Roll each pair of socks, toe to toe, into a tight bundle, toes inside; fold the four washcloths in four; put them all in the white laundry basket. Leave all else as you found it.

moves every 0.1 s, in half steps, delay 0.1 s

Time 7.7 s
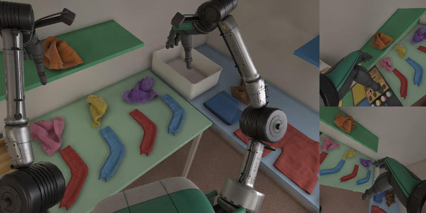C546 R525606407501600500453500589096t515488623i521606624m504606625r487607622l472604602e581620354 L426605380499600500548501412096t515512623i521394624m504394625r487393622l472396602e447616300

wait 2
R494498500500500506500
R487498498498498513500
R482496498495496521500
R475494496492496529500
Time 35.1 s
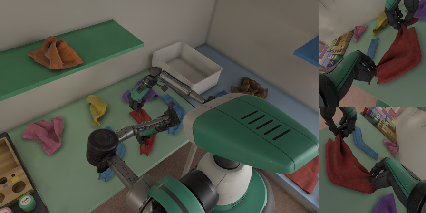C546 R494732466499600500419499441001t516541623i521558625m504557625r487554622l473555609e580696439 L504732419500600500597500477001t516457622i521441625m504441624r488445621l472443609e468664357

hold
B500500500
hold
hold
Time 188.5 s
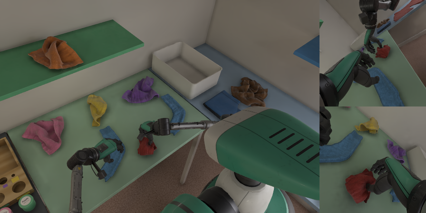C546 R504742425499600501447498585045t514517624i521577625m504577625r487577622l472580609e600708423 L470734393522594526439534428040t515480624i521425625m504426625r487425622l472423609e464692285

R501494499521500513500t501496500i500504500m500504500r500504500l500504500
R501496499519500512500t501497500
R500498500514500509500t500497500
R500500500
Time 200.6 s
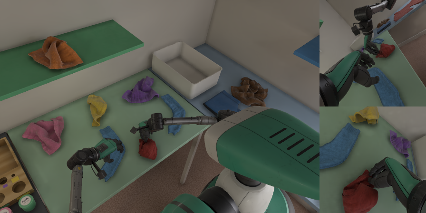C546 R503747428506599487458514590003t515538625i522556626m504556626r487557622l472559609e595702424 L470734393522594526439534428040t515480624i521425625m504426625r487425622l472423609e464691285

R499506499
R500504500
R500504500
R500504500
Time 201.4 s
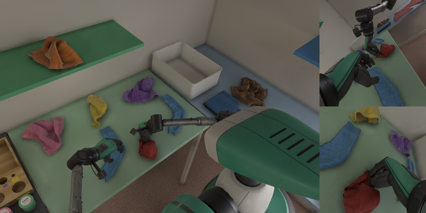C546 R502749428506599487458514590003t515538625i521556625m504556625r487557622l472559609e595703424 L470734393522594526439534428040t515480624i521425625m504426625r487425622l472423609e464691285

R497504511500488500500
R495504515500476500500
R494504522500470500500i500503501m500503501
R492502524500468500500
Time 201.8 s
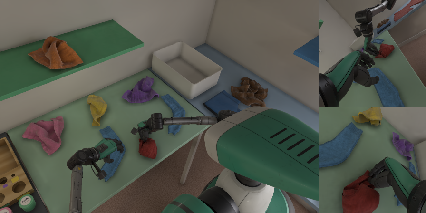C546 R502749430507599488450514586001t515538625i520554625m504555624r487557622l472559609e596703425 L470734393522594526439534428040t515480624i521425625m504426625r487425622l472423609e464691285

R493502525500468500500i501504501
R492504524500468500500i501504501m499503501
R489504521500470500500i501504501
R489502521500472500500i501505502m500504502 L500500500
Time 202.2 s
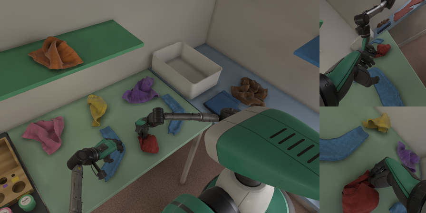C546 R500749435510599490432514572002t515538625i521554625m504555624r487557622l472559609e598701426 L471734393522594526439534428040t515480624i521425625m504426625r487425622l472423609e464691285

R488504519499472501500
R488504517499474501500
R488504517500474500500i500505501
R487504518500472500500
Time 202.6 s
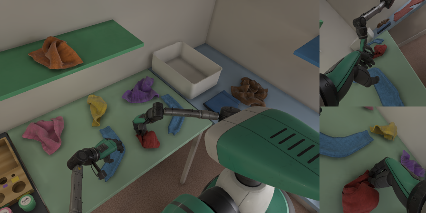C546 R497749438512599492419514556003t515538625i521555625m504556625r487557622l472559609e597699427 L471734393522594526439534428040t515480624i521425625m504426625r487425622l472423609e464691285

R485504516500472500500
R485504514501472501500
R483504514501474501500m499503502
R480504513500474500500
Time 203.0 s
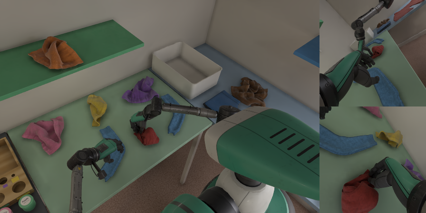C546 R494749442513599495409514539004t515538625i521556625m504556625r487557622l472559609e595698427 L471734393522594526439534428040t515480624i521425625m504426625r487425622l472423609e464691285

R478504512500472500500
R477504511500472500500
R476504509499474501500
R478504509499476501500
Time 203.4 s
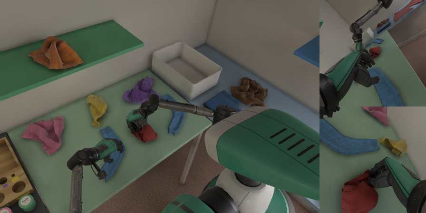C546 R490749444514599498403514520004t515538625i521557625m504556625r487557622l472559609e590696425 L471734393522594526439534428040t515480624i521425625m504426625r487425622l472423609e464691285

R487504507500484500500i500503501m500503501
hold
hold
Ri500502501
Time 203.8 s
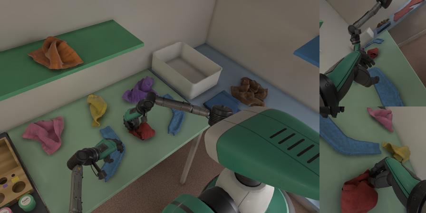C546 R487749446514599499401514509004t515538625i521557625m504557625r487557622l472559609e585695424 L471734393522594526439534428040t515480624i521425625m504426625r487425622l472423609e464691285

Rm501502501
hold
Ri500502501
Rt500497500i500504501m500504501r500502500l500503500
R503504500499500499500t500496500i500506501m500506501r500503500
R504502499499500496500t500498500i500505501m499505501r500502500
R506502500t500495500i500509501m499509501r500505500l500505500
R506502500499500496500t500498500i500506500m499506501r500502500l500502500
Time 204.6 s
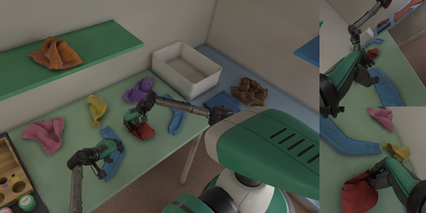C546 R487749445514599499401515509009t515535625i521559626m504560625r487559622l472561609e585695424 L471734393522594526439534428040t515480624i521425625m504426625r487425622l472423609e464691285

R507504499499500496500t500493500i500511500m500511501r500507500l500506500
R507502499499500496500t500497500i500506500m500506501r500502500l501501500
R506502500500500494500t500493500i500511499m500511500r500506500l501506500
R504502499500500494500t500497500i500507500m500507501r500502500l500503500
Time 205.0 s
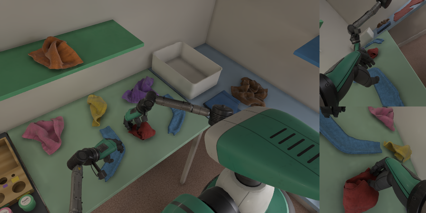C546 R489749445517599498402517509021t515530624i521566625m504566625r487565622l472566609e585695424 L471734393522594526439534428040t515480624i521425625m504426625r487425622l472423609e464691285

R504502499499500496500t500493500i500511499m500511500r500507500l500507500
R506502497499500496500t500495500i500507500m500508500r500504500l500504500
R507502499499500493500t500493500i500510500m500510500r500507500l500507500
R507502499t500495500
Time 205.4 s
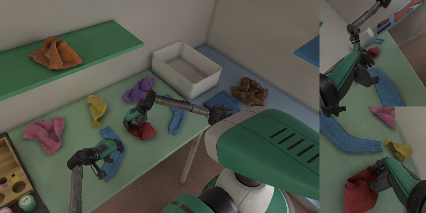C546 R490748445520598498402520509035t515524624i521575624m504574625r487570622l473572609e585694424 L471734393522594526439534428040t515480624i521425625m504426625r487425622l472423609e464691285

R504504499500500494500t500494500i500508500m500508501r500506500l500506500
R504504499499500493500t500495500m500507501r500504500l500504500
R504502499t500494500i500507500m500508500r500505500l500505500
R506502500497500494500i500506501m501508501r500504500
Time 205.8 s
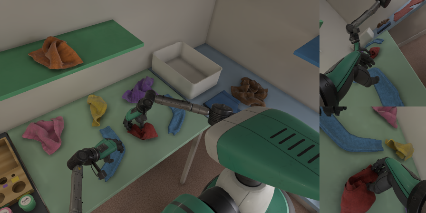C546 R491748445523597498403523509048t515518624i521581624m504580625r487577622l472579609e584693424 L471734393522594526439534428040t515480624i521425625m504426625r487425622l472423609e464691285

R507502499499500493500t500495500i500507501m501508501r500505500l500505500
R507502499499500493500t500496500i500506501m500507501r500504500l500504500
R506504500499500493500t500495500i500507500m500508501r500505500
R504504499499500493500t500495500m500507500r500504500l500504500
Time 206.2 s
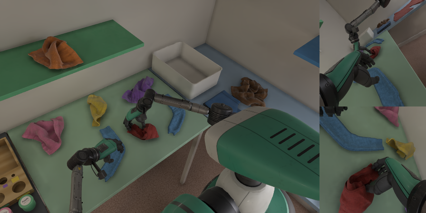C546 R492747445526596498404526509059t515512624i521587625m504587625r487582622l472585609e584692424 L471734393522594526439534428040t515480624i521425625m504426625r487425622l472423609e464691285

R507504499499500493500t500495500i500507499m500508500r500505500l501502500
R507502499499500493500t500496500i500507499
R506502500499500493500t500495500i501507499m500508500r500504500l500504499
R504502499499500493500i501506500r500504500
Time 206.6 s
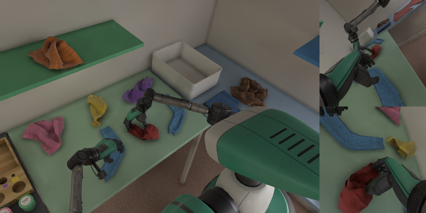C546 R493746445530595497405530508070t515507624i521592625m504592625r487588622l473588609e583692424 L471734393522594526439534428040t515480624i521425625m504426625r487425622l472423609e464691285

R506502497499500493500t500495500i501506500m500508501r500505500l500506498
R507502499
R507504499499498496500t500495500i500506499m500508500r500505500l500504498
R507504499499498493500t500495500m500507500l500504498
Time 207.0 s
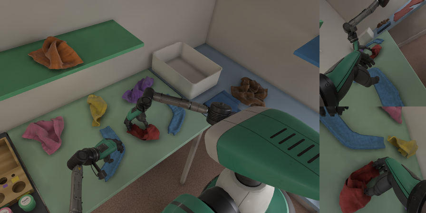C546 R494745445532595497406532509080t515502624i521598625m504597625r487593622l473594607e582691424 L471734393522594526439534428040t515480624i521425625m504426625r487425622l472423609e464691285

R506502497499500493500t500495500i500505500m500508500r500505500l499504498
R504502499t501496500i500504500m500507500l499505498
R506502500499500496500t501496500i500505500m500509500r500505500l499506497
R507502499499500493500t500496500m500509500l499506497
